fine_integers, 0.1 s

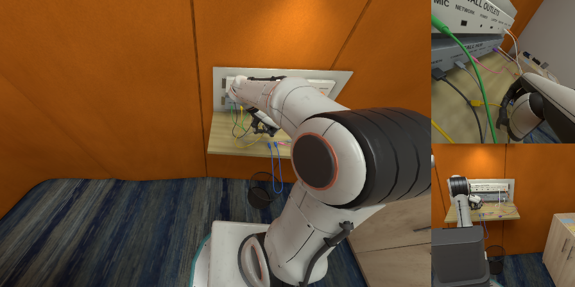R 557 -40 912, 5 -3 -100, 9 -100 4, 0, tips 25 58 155, 27 74 156, 9 64 89, -14 61 80, -31 60 72. Base. Camera 20 162 1418, 67 4 -74, 7 -100 0
55744,-3998,91250,31044,1405,685,0,2485,5752,15459,2731,7438,15629,912,6429,8913,-1408,6137,7957,-3108,5950,7216,0,0,0

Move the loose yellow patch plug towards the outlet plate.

55103,-5752,92113,30924,228,674,0,2526,6623,14999,2784,6681,15177,913,6371,8945,-1426,6177,7926,-3010,5860,7276,7,3,1
